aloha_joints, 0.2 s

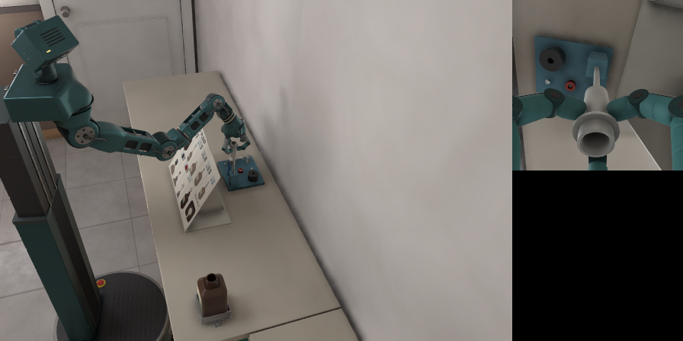R joints -32 48 73 -25 -89 -145, 593 260 208, 0 0 -100, -98 18 0, 22, tips 0 -20 135, 16 9 136, -16 9 136. Torso joints 704. Base. Camera 463 -1207 1377, 12 75 -66, 99 -13 3
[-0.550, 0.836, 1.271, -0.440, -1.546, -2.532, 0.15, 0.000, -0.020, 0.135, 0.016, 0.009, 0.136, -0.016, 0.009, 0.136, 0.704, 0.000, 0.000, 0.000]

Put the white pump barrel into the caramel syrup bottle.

[-0.508, 0.881, 1.325, -0.435, -1.636, -2.585, 0.05, 0.000, -0.016, 0.133, 0.010, 0.006, 0.132, -0.010, 0.006, 0.132, 0.704, 0.000, 0.000, 0.000]
